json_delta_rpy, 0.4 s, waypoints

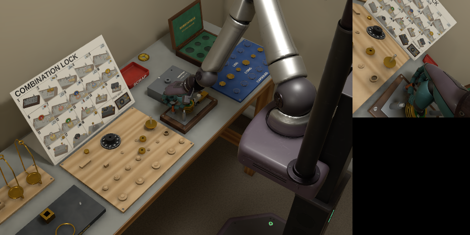R 515 -21 47, 6 -3 -100, 98 17 6, 1, tips 18 34 106, 18 57 108, 6 44 63, -10 42 56, -22 42 51. Base. Camera -231 985 1272, 41 -57 -71, -81 -59 0

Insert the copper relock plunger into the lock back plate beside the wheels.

{"arm": {"position": {"x": 0.2, "y": -0.7, "z": -9.9}, "rotation": {"roll": 0.0, "pitch": -0.1, "yaw": 0.0}, "grip": 0.00, "thumb": {"thumb_x": 0.7, "thumb_y": 5.1, "thumb_z": -2.1}, "index": {"index_x": 1.1, "index_y": -6.6, "index_z": -3.6}, "middle": {"middle_x": 0.0, "middle_y": -0.4, "middle_z": 0.0}, "ring": {"ring_x": 0.3, "ring_y": -0.2, "ring_z": 0.3}, "little": {"little_x": 0.4, "little_y": 0.0, "little_z": -0.2}}, "base": {"forward": -0.1, "left": 0.0, "turn_left": 0.0}}
